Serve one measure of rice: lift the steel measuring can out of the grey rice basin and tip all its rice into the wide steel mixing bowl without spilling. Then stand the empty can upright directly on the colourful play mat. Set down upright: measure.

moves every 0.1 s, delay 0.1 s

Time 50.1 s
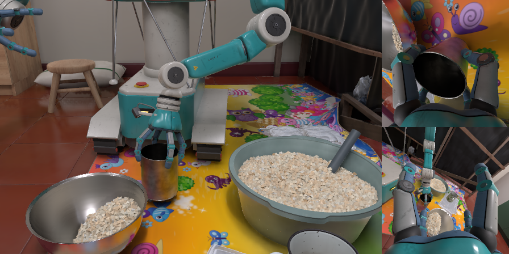C522 R413513436600507500498520402126t500427623i572500623m500572623r428500623e363513508 L483600437485594468461524589091t500545623i554500623m500441623r450500623e552524478

L500510500
L501507500
L500504500
L499502500
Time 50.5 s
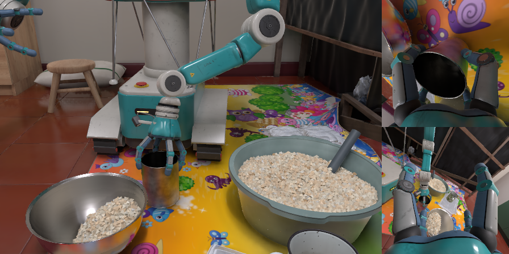C522 R413513436600507500498520402126t500427623i572500623m500572623r428500623e363513508 L483604437486593467462526589091t500545623i554500623m500441623r450500623e550524478

L500501500
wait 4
L500501500
L500502500
L500504500
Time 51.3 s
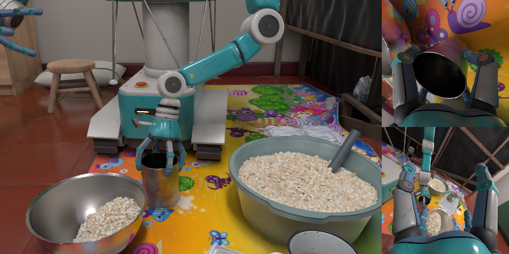C522 R413513436600507500498520402126t500427623i572500623m500572623r428500623e363513508 L482605437486593467461525589091t500545623i554500623m500441623r450500623e550524478

L500500500
hold
hold
hold
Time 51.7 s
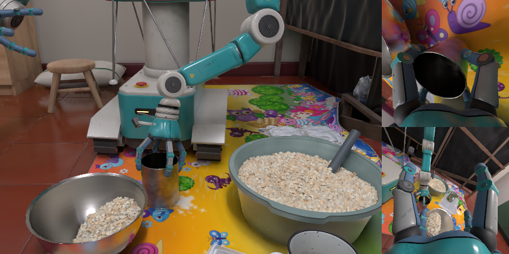C522 R413513436600507500498520402126t500427623i572500623m500572623r428500623e363513508 L483605437486594467461525589091t500545623i554500623m500441623r450500623e550524478

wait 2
L500501500t500480496i460500492m500538496r534500492
Lt500493499i486500500m500513501r512500499
Lt500501500i501500500m500499500r499500500
Lt500502500i502500500m500498500r498500500
Lt500503500i503500500m500497500r497500500
Lt500504500i503500500m500497500r497500500
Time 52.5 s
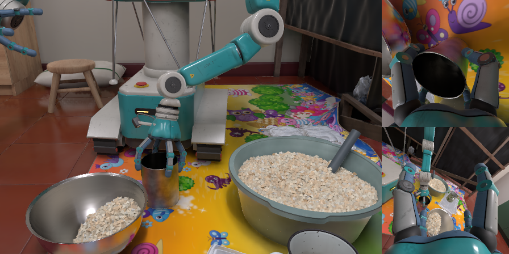C522 R413513436600507500498520402126t500427623i572500623m500572623r428500623e363513508 L482605436486593467461525589097t500548623i557500623m500438623r448500623e550524478

Lt500516500i512500500m500489500r489500500
Lt500523500i515500500r481500500
Lt500517501r483500500
Lt500508500
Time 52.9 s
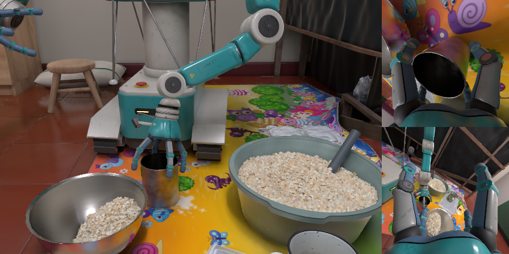C522 R413513436600507500498520402126t500427623i572500623m500572623r428500623e363513508 L482605437486593467461526589126t500569624i572500623m500427622r430500624e550524478

Lt500503500m500500501
Lt500502499
hold
Lm500501500
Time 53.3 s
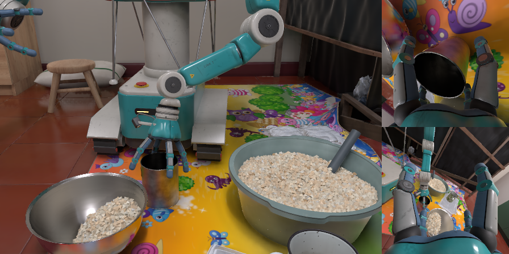C522 R413513436600507500498520402126t500427623i572500623m500572623r428500623e363513508 L483605437486593467461526589126t500572623i573500623m500427623r427500623e550524478

hold
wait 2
L500498500
L500494500
L500489501
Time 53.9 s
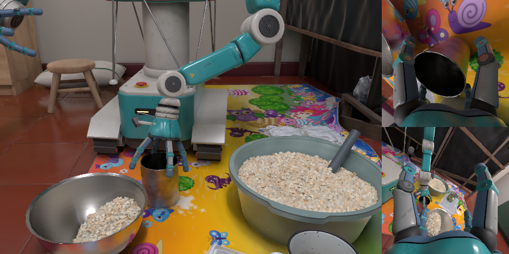C522 R413513436600507500498520402126t500427623i572500623m500572623r428500623e363513508 L483603437486593467461526589126t500572623i573500623m500427623r427500623e550524478

L499484501
L500478501
L501473502
L502467504499500499500e514498498
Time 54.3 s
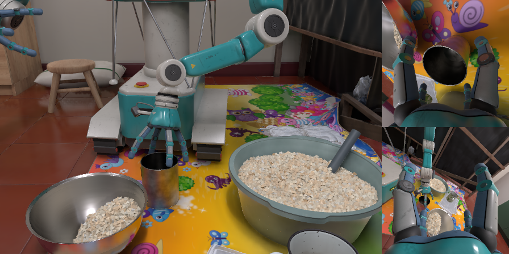C522 R413513436600507500498520402126t500427623i572500623m500572623r428500623e363513508 L483594437486593467462525589126t500572623i573500623m500427623r427500623e554524479

L502462507e514497497
L503463508500500500500
L504466510
L504472510
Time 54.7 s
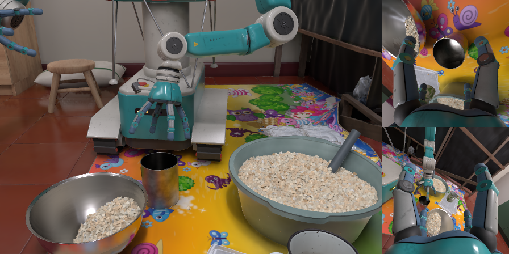C522 R413513436600507500498520402126t500427623i572500623m500572623r428500623e363513508 L484578441486593467462526589126t500572623i573500623m500427623r427500623e560523479

L503477509
L502484506
L501491504
L501496502
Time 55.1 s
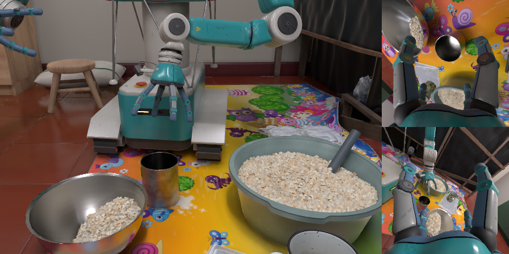C522 R413513436600507500498520402126t500427623i572500623m500572623r428500623e363513508 L485570444487593467462526589126t500572623i573500623m500427623r427500623e562523480

hold
hold
hold
hold
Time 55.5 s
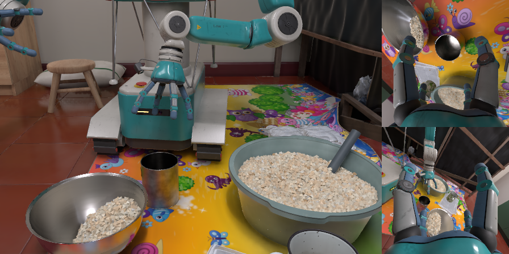C522 R413513436600507500498520402126t500427623i572500623m500572623r428500623e363513508 L485570444487593467462526589126t500572623i573500623m500427623r427500623e562523480

hold
hold
hold
hold
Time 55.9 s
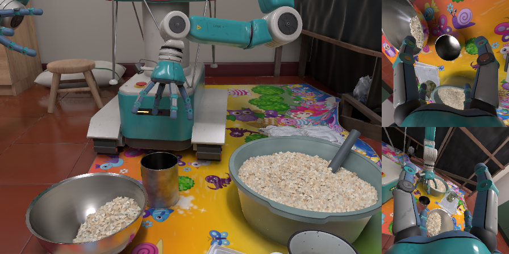C522 R413513436600507500498520402126t500427623i572500623m500572623r428500623e363513508 L485570444487593467462526589126t500572623i573500623m500427623r427500623e562523480

hold
hold
hold
hold
